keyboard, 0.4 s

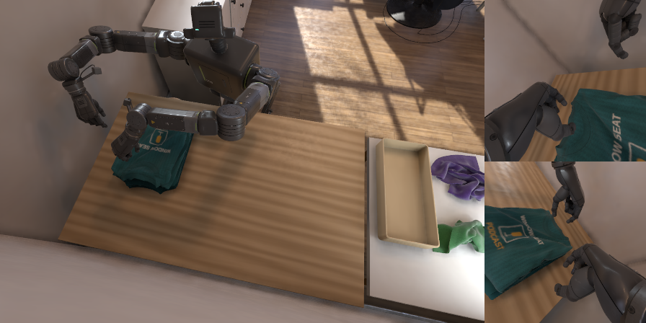R -587 870 575, 4 100 8, 31 6 -95, 24, tips 15 20 125, 16 74 126, 6 44 74, -10 41 66, -21 39 59. L -456 881 425, -6 100 -3, 85 7 52, 25, tips 15 -19 124, 15 -75 125, 7 -43 74, -10 -40 66, -22 -39 60. Base. Camera 1070, -1 92 40, 100 1 0

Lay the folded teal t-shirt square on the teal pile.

R> d14 r5 w1 i1 e3 j1 L> d37 r12 w18 i2 q6 l2
